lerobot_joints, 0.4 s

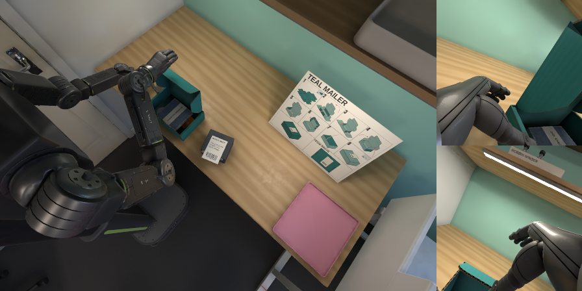R joints 21 1 -49 108 -24 -66 56, 517 87 1101, 47 30 -83, 87 -1 49, 81, tips 12 -11 103, 18 88 105, 3 89 105, -11 90 102, -23 86 87. L joints 18 16 -4 45 105 -57 -34, 529 173 875, -1 -93 -37, -100 1 0, 80, tips 19 8 104, 18 -85 106, 4 -85 105, -11 -85 102, -23 -85 87. Torso joints 896. Base. Camera 212 -432 1736, 27 21 -94, 64 -77 1
{"right_j1.pos": 20.6, "right_j2.pos": 0.9, "right_j3.pos": -48.7, "right_j4.pos": 108.2, "right_j5.pos": -24.4, "right_j6.pos": -65.7, "right_j7.pos": 55.9, "right_grip.pos": 100, "right_thumb_x.pos": 12.4, "right_thumb_y.pos": -10.7, "right_thumb_z.pos": 103.1, "right_index_x.pos": 17.9, "right_index_y.pos": 87.8, "right_index_z.pos": 104.7, "right_middle_x.pos": 3.2, "right_middle_y.pos": 89.4, "right_middle_z.pos": 105.3, "right_ring_x.pos": -10.9, "right_ring_y.pos": 90.1, "right_ring_z.pos": 101.7, "right_little_x.pos": -23.2, "right_little_y.pos": 86.5, "right_little_z.pos": 86.5, "left_j1.pos": 18.1, "left_j2.pos": 15.9, "left_j3.pos": -4.5, "left_j4.pos": 44.8, "left_j5.pos": 104.6, "left_j6.pos": -56.5, "left_j7.pos": -34.3, "left_grip.pos": 100, "left_thumb_x.pos": 18.8, "left_thumb_y.pos": 7.9, "left_thumb_z.pos": 103.9, "left_index_x.pos": 18.1, "left_index_y.pos": -85.0, "left_index_z.pos": 105.6, "left_middle_x.pos": 3.7, "left_middle_y.pos": -84.8, "left_middle_z.pos": 105.5, "left_ring_x.pos": -10.6, "left_ring_y.pos": -85.5, "left_ring_z.pos": 102.4, "left_little_x.pos": -23.5, "left_little_y.pos": -85.0, "left_little_z.pos": 87.4, "t1.pos": 896.2, "forward.pos": 0.0, "left.pos": 0.0, "turn_left.pos": 0.0}

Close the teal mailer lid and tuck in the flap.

{"right_j1.pos": 32.2, "right_j2.pos": -2.3, "right_j3.pos": -43.0, "right_j4.pos": 95.5, "right_j5.pos": -1.5, "right_j6.pos": -71.0, "right_j7.pos": 54.4, "right_grip.pos": 100, "right_thumb_x.pos": 12.5, "right_thumb_y.pos": -10.5, "right_thumb_z.pos": 103.4, "right_index_x.pos": 17.9, "right_index_y.pos": 89.3, "right_index_z.pos": 104.5, "right_middle_x.pos": 3.3, "right_middle_y.pos": 89.5, "right_middle_z.pos": 105.3, "right_ring_x.pos": -10.8, "right_ring_y.pos": 90.2, "right_ring_z.pos": 101.7, "right_little_x.pos": -23.5, "right_little_y.pos": 88.3, "right_little_z.pos": 86.1, "left_j1.pos": 18.0, "left_j2.pos": 15.3, "left_j3.pos": -3.9, "left_j4.pos": 44.0, "left_j5.pos": 105.0, "left_j6.pos": -56.3, "left_j7.pos": -36.5, "left_grip.pos": 80, "left_thumb_x.pos": -0.3, "left_thumb_y.pos": 0.2, "left_thumb_z.pos": 103.3, "left_index_x.pos": 18.0, "left_index_y.pos": -84.3, "left_index_z.pos": 105.6, "left_middle_x.pos": 3.7, "left_middle_y.pos": -84.6, "left_middle_z.pos": 105.4, "left_ring_x.pos": -10.5, "left_ring_y.pos": -85.3, "left_ring_z.pos": 102.3, "left_little_x.pos": -23.4, "left_little_y.pos": -84.4, "left_little_z.pos": 87.9, "t1.pos": 895.9, "forward.pos": -0.1, "left.pos": 0.0, "turn_left.pos": 0.0}
